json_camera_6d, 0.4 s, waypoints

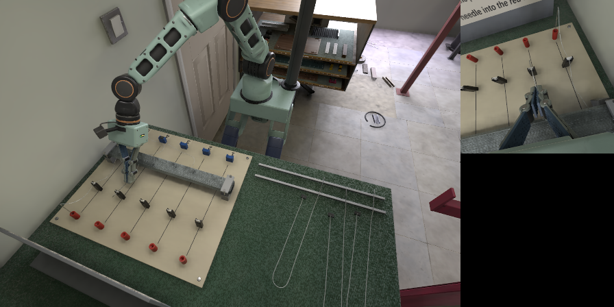R -321 74 719, -15 91 39, -94 -26 23, 0. Base. Camera 644, -2 -62 -78
{"arm": {"position": [-0.321, 0.074, 0.719], "rotation": [-0.310, 0.334, -0.890, -0.938, -0.259, 0.230], "gripper": 0.000}, "base": [0.000, 0.000, 0.000]}

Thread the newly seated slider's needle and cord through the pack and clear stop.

{"arm": {"position": [-0.329, 0.081, 0.700], "rotation": [-0.328, 0.475, -0.817, -0.939, -0.259, 0.226], "gripper": 0.000}, "base": [0.000, 0.000, 0.000]}
